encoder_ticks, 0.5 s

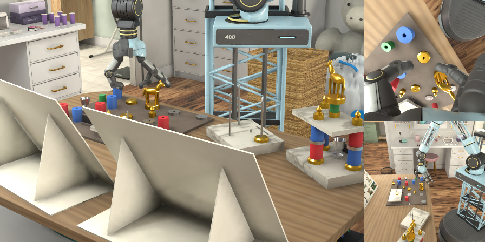R joints 77 34 30 127 -38 28 -121, 376 -390 65, -1 0 -100, -26 97 1, 50, tips 0 -37 159, 30 125 157, 0 36 162, -30 124 157. Torso joints 506. Camera 2351 1 659, -94 -10 -34, -10 99 -2
2921,2439,2393,3498,1613,2362,670,50,0,-37,159,30,125,157,0,36,162,-30,124,157,506

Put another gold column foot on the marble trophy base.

2873,2480,2338,3494,1568,2311,714,50,0,-37,159,30,124,157,0,36,161,-30,124,157,506
